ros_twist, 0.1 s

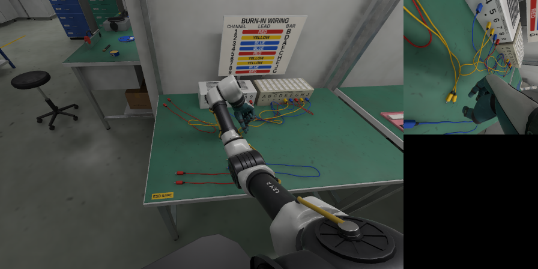R 480 -453 914, -66 -8 -75, 56 -72 -41, 13, tips 15 27 124, 15 67 125, 6 44 75, -10 40 66, -22 39 60. Base. Head -25 44. Camera 88 -39 1435, 62 -30 -73, -42 -91 2

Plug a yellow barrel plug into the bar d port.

twist: {linear: {x: -0.041, y: -0.014, z: -0.026}, angular: {x: -0.66, y: -0.21, z: -0.85}}
gripper: {position: 0.013}
thumb: {thumb_x: 0.000, thumb_y: 0.000, thumb_z: 0.000}
index: {index_x: 0.000, index_y: 0.000, index_z: 0.000}
middle: {middle_x: 0.000, middle_y: 0.000, middle_z: 0.000}
ring: {ring_x: 0.000, ring_y: 0.000, ring_z: 0.000}
little: {little_x: 0.000, little_y: 0.000, little_z: 0.000}
cmd_vel: {linear: {x: 0.000, y: 0.000}, angular: {z: 0.00}}
head: {pan: 0.00, tilt: 0.00}
